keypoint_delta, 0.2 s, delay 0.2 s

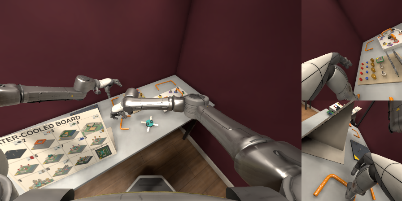R -218 613 390, 0 100 0, -100 0 -5, 11, tips 16 31 122, 18 71 124, 7 47 80, -11 43 72. L -273 518 577, 18 96 22, -52 28 -81, 104, tips 9 10 133, 25 -112 135, 7 -113 135, -11 -43 71. Base. Camera 1456, 0 73 68, 100 0 0

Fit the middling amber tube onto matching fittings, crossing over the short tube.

R503519499500499500500499500t500500500i499500500m500500500r500500500 L500500500t500500500i500500500m500500500r500499500 B500500500
